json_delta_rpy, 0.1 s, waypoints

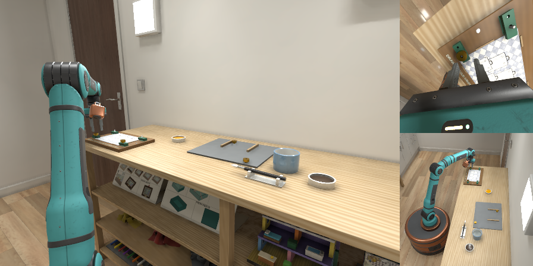R 325 750 913, 0 0 -100, 100 -4 0, 35. Base. Camera 36 -621 1180, 58 78 -23, 80 -60 -2

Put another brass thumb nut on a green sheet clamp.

{"arm": {"position": {"x": 43.7, "y": -91.5, "z": 5.5}, "rotation": {"roll": 0.0, "pitch": 0.2, "yaw": 18.4}}, "base": {"forward": 0.0, "left": -0.1, "turn_left": 0.0}}
